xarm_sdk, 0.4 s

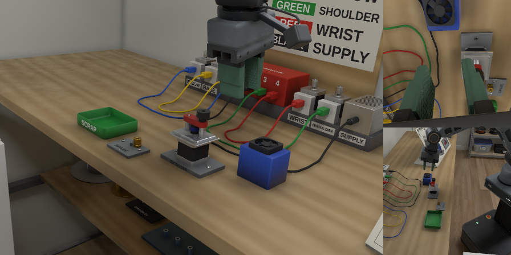R 572 -196 1028, 14 -8 -99, -85 50 -16, 34. Camera -60 -227 1193, 92 15 -36, 18 -98 7
arm.set_servo_cartesian([571.8, -195.9, 1027.7, -170.8, 0.1, -120.2])
arm.set_gripper_position(305)

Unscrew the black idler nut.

arm.set_servo_cartesian([579.2, -159.4, 1029.2, -176.2, 2.9, -150.6])
